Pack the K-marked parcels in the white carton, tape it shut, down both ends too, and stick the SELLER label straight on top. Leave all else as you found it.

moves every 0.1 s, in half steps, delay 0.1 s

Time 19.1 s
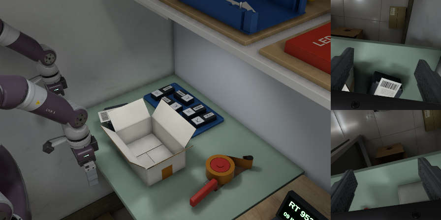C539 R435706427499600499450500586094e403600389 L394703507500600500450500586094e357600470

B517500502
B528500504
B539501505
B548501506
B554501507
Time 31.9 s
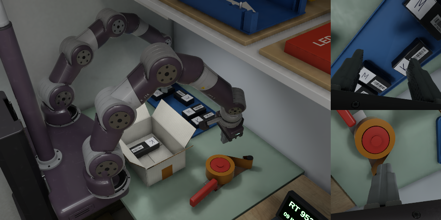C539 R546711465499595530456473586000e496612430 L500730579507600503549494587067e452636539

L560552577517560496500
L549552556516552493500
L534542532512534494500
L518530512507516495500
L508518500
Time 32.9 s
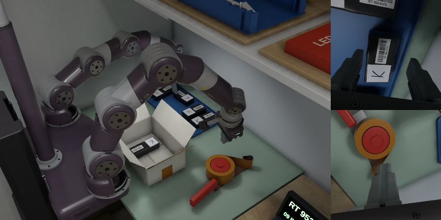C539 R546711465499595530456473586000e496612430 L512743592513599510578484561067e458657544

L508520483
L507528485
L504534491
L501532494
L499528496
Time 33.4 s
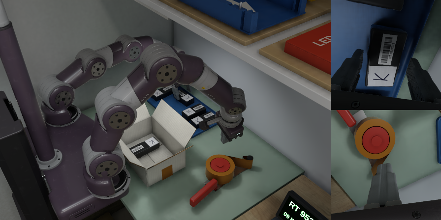C539 R546711465499595530456473586000e496612430 L514752589512599510578484561067e460662544

L498518498
L498508500
L498500500
hold
L498498500500500500495
hold
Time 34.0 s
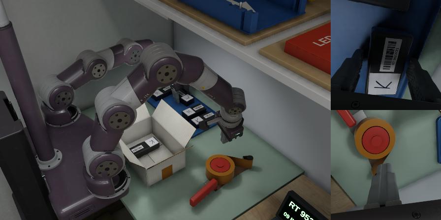C539 R546711465499595530456473586000e496612430 L514754589513599510578484561067e460664544

L498498498500500500495
hold
L496498499500500500495
L496498499
L498498500500500500495
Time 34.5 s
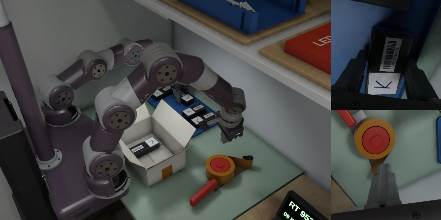C539 R546711465499595530456473586000e496612430 L514754589512599509578484561057e460664544

hold
hold
hold
L497486497
L497468495500498500500
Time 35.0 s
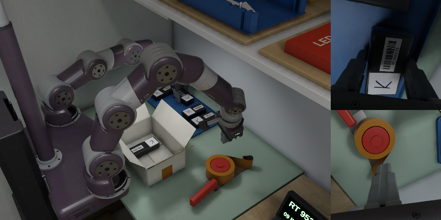C539 R546711465499595530456473586000e496612430 L514754589512599509578485561056e460664544

L494436488503496503500
L489412477507492506500
L478402454514482511500
L468404431519472515500
L464412416520466511500
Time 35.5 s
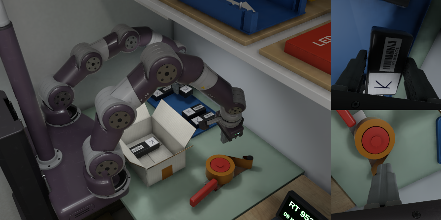C539 R546711465499595530456473586000e496612430 L511735582506598518572483568056e459647537

L463420410517462506500
L463426403515458499500
L463432401512458492500
L462438397509460488500
L463444391505460485500
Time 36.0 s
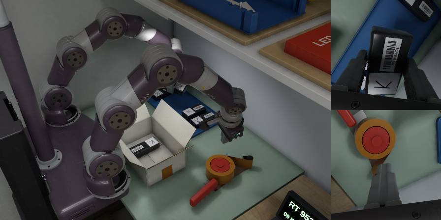C539 R546711465499595530456473586000e496612430 L502713553498594534539469587056e450619513

Re502504500 L464458387499464485500e458446441
L463468383495468487500
L464484379488472489500
L462498377483474492500
L463512375479468495500
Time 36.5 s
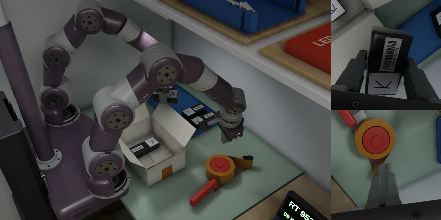C539 R546711465499595530456473586000e496612430 L493707521501596529508471595056e439608498

L467522376475462494500
L469532374473448494500
L470540378473436492500
L475552394475434492500
L480560417479442495500
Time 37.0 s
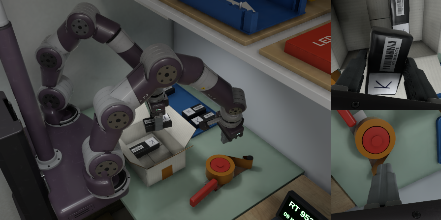C539 R546711465499595530456473586000e496612430 L486717489499600507460493591056e438609490

L486554452484462496500
L493540478492482498500
L497520493
L498506500500498498500
hold
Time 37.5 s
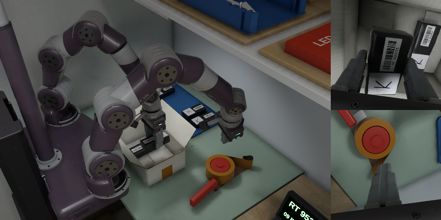C539 R546711465499595530456473586000e496612430 L484726482500600500444500583056e443613488

hold
L496518499
L498542500
L498566500
L498582502
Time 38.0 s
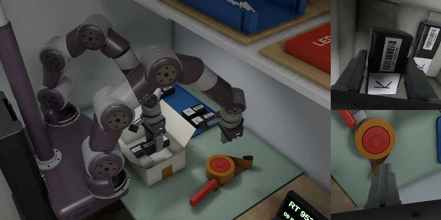C539 R546711465499595530456473586000e496612430 L484735482500600501444499583056e448618487

L496584501
L496574501
L496552499
L496532499498500500510
L498514502498500500508
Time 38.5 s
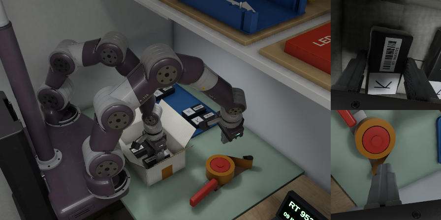C539 R546711465499595530456473586000e496612430 L484753482500600500444500583056e458631485

hold
hold
hold
hold
L498482500
L498462500
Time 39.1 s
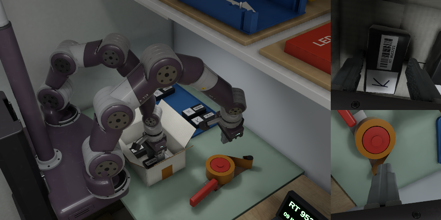C539 R546711465499595530456472585000e496612430 L484752482500600500444500583064e457630486

L496432499
L496406501
L499398504
L508398512
L527406533502500500500
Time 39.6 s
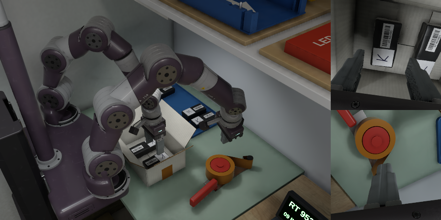C539 R546711465499595530456472585000e496612430 L485728483501600500444501583064e444614488

L549416554502500500497
L566434572502500498500
L573450584
L576470591502502498500
L579488596503502497500
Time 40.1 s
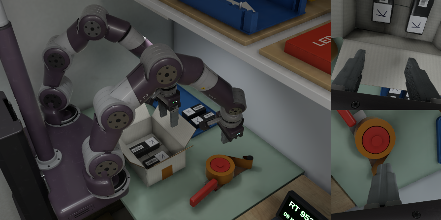C539 R546711465499595530456472585000e496612430 L503712503502600501444500583061e446613498

L573514595503502495500
L570536596503502495496
L562556590
L555570584503500497500
L550580577503502495500
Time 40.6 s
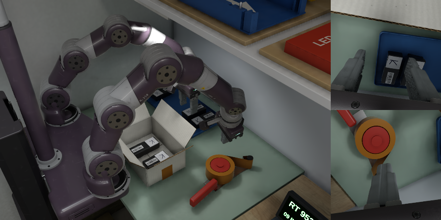C539 R546711465499595530456473586000e496612430 L521723528503600502445500583058e462630510

L546584570
L538580558503502497500
L529570544503502497500
L519550527
L509532514
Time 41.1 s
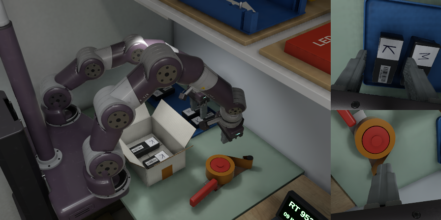C539 R546711465499595530456473586000e496612430 L531743541505600503446500584057e471651519

L503514507
hold
L498500500
hold
L498500500
L501504504
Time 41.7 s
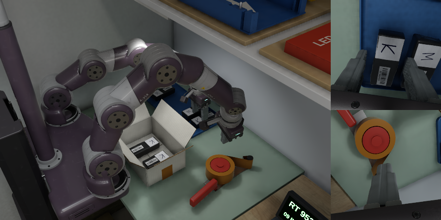C539 R546711465499595530456473585000e496612430 L531745542506600504446500584057e471653519

L506512508500500500503
L508520508
L508524508
L506526508
L503528505
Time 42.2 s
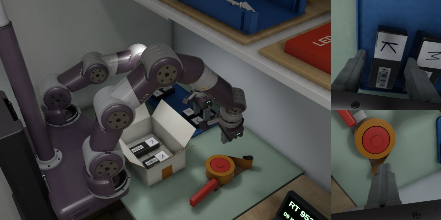C539 R546711465499595530456473586000e496612430 L534750544506600504446500584060e473660521

L498530500
L500526500
L498508502500500498500
hold
hold
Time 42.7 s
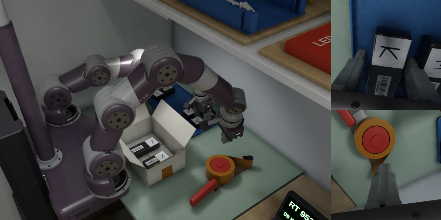C539 R546711465499595530456473586000e496612430 L534755545506600504446500584060e473664521

L498498500500500500495
hold
L498498500
L498496500500500498495
hold
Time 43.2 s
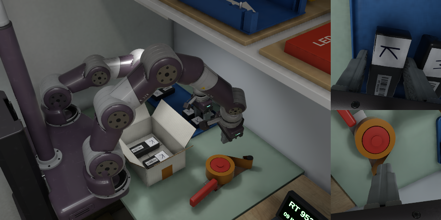C539 R546711465499595530456473586000e496612430 L534755545506600504446500584050e473664521

L496498499500500500495
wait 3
L496500499500500500495
hold
hold
L498488500
L498472500
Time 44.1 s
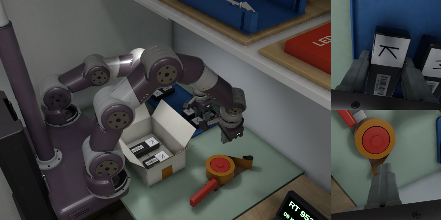C539 R546711465499595530456473586000e496612430 L534755544506600504446500584049e473663521

L497442497502500498500
L492414492505498497500
L482398481507496495500
L474394471512496494500
L467396466513496495500
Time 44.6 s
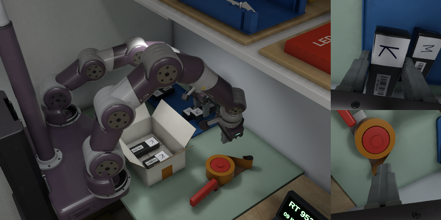C539 R546711465499595530456472586000e496612430 L532735542509599509445498583049e468642516

L458398460514494493500
L445406453514496493500
L432416448511498496500
L419432443507500497500
L409452440
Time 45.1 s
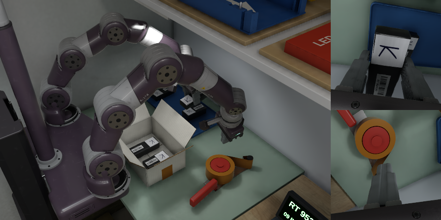C539 R546711465499595530456472585000e496612430 L521713531515597521442492581049e454620505

L401472439497502503500
L395490439493504505500
L392508441488502506500
L392522441486502509500
L396538444485500511500
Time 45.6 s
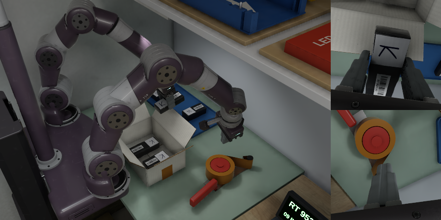C539 R546711465499595530456472585000e496612430 L495707514515597518444494583049e433606497

L401550447485498511500
L418560457486498509500
L437564469488498508500
L461554481
L481538492
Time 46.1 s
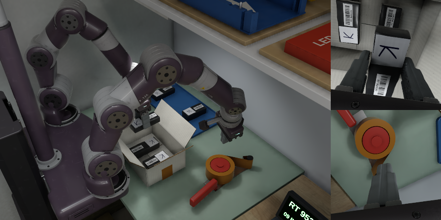C539 R546711465499595530456473586000e496612430 L471723501506600505444499583049e430608495

Re500502500 L490518498498500502500e520504502
hold
hold
hold
L498512500
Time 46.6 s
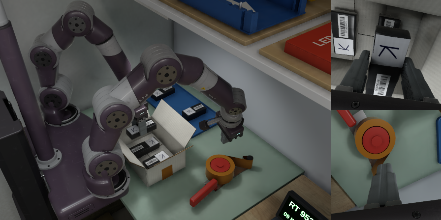C539 R546711465499595530456473585000e496613430 L469727500505600504444500583049e433608496

L500532500
L498552500
L498564500
L498560500500500498500
L496550499
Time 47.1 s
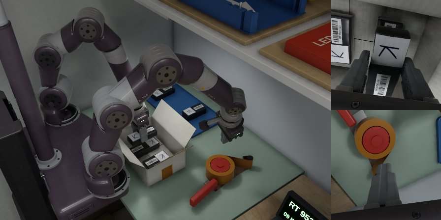C539 R546711465499595530456473586000e496613430 L470739500505600504444500583049e443618496

L496534499
L496520499500500498513
L496508501
L498500502500500500500
hold
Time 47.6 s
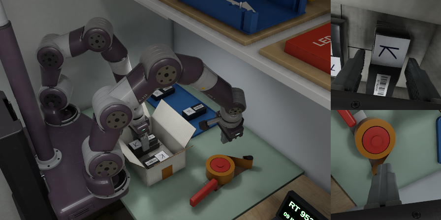C539 R546711465499595530456473586000e496612430 L469746500506600504444500583062e446622496

hold
hold
L498484500
L498466500
L498440500
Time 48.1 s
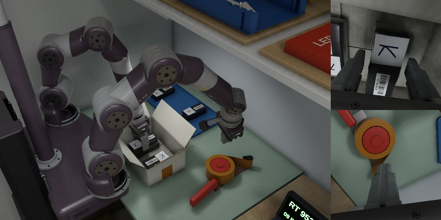C539 R546711465499595530456473586000e496613430 L470744500506600504443500582062e444619496

L500418502500500500511
L507410516
L519416535498502502513
L534444565496504501500
L549466589496506501508
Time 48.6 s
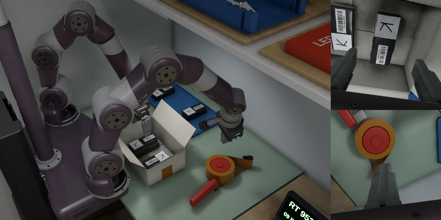C539 R546711465499595530456472585000e496613430 L473723506506600503445501583086e433607500

L554472598500508502500
L551466600502510500500
L541462589504512501500
L534460577503512503500
L524468557502510502500
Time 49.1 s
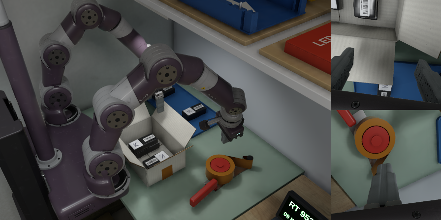C539 R546711465499595530456473586000e496612430 L485714531504600501452501588094e437609510

L516478538502506502500
L506488518
hold
L498498500
hold
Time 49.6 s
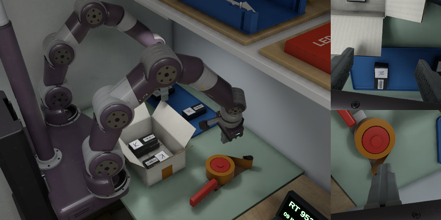C539 R546711465499595530456473586000e496612430 L489710538503600502456500590094e438610512

B499500500
B492498504
B478496512
B463493520
B453490525
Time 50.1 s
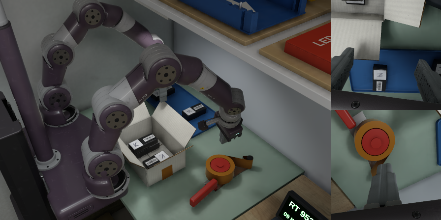C539 R542712465497596530454473585000e489612426 L483711536502600501453500588094e429609506

B447488528
B446488529
B450489527
B461492522
B473495515
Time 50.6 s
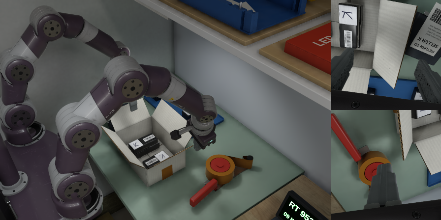C539 R521711456495595530446473580000e476613416 L455710521503600503445500584094e409610491

B488498507
hold
hold
hold
hold
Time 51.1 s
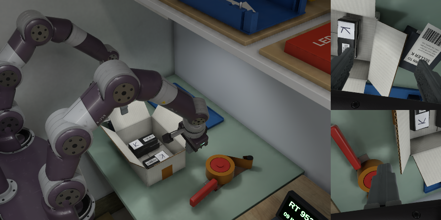C539 R517712455494595529444473578000e472613413 L449711518503600502443500582094e402610485

hold
hold
hold
hold
hold
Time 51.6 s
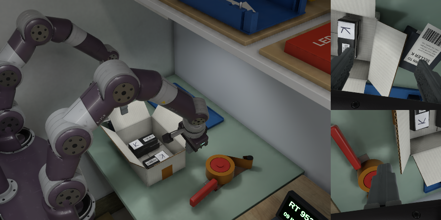C539 R516711454494595530444473578000e471613412 L448710518503600502443500582094e402610485

R494540501 L498536498
R487574505 L497568495
R480554516 L501560496
R471514530 L504536493
R458488548 L511504478500502498500
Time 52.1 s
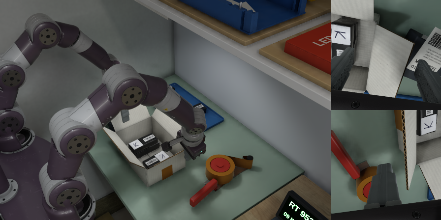C539 R513722457494595529444473578000e473617417 L449722517502600502443500582094e407615488

R449480560 L519482461
R450488565 L528478449
R456504560 L536486442
R466520550 L540498441
R475534539 L540504441
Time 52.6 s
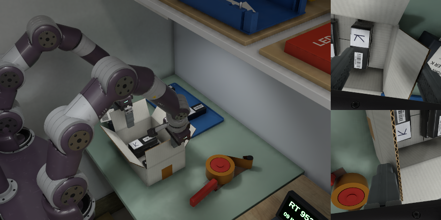C539 R502720471495596529444473578000e468616423 L455719507503600503444499583094e409614482

R481548529 L538514443
R485556519 L535522446
R490546510 L532524450
R496528501 L529530455
R498512498 L522540466
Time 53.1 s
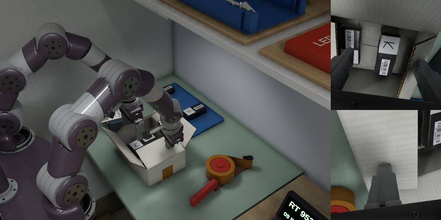C539 R498732479495595529444473578000e470623431 L466724492502600503444499583094e418619475

L516548477
L508546483
R500498498 L505538489
R510466502504500501500 L501524494
R521434509508500500500
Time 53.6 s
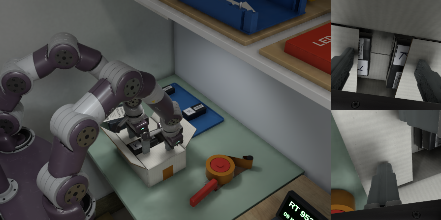C539 R498732480494595529444472578000e470622430 L470735487503600503444499583094e424625474

R535416518509502498500
R547414527511502496500
R561434540512502494500
R572460551510502490500
R573476556510502490500
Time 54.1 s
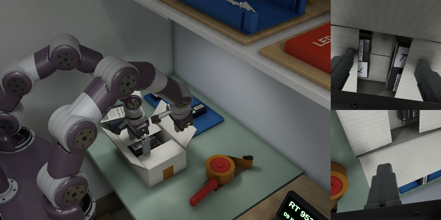C539 R511712488498592538444467576000e471619428 L470735487503600502444500583094e424625475

R567490550508500492500
R549526536506500493500
R530558521
R507552506
R490528491
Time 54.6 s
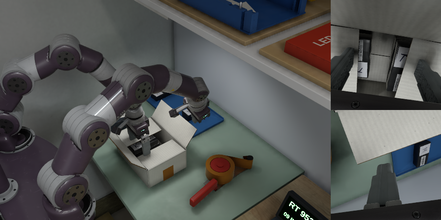C539 R524718498503590543443466575000e478629434 L470735487503600502444500583094e424625474

R463500475497500503500
R441484460492500506500
R425492450484498515500
R421510449477496521500
R427526453480496518500
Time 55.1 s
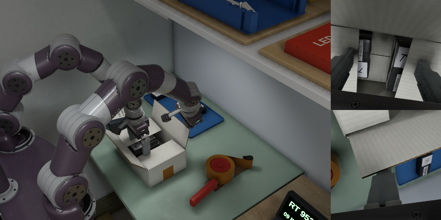C539 R514717490498592538444467576000e473623430 L470735487503600502444500583094e424625475

R438538459487496511500
R450554468
R464558477
R475558484498500502500
R484552490 L498496500500500500500
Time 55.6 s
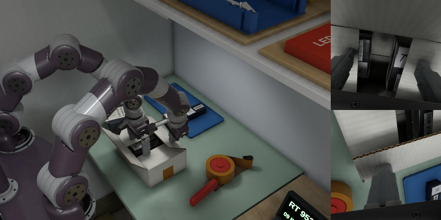C539 R500728481490595529445470578000e471624431 L470735487503600502444500583094e424625475

R491532494 L494472501500504502500
R493514496 L489442504498508502500
L480420506497516503500
L474410506498526502500
L459420507497548493500
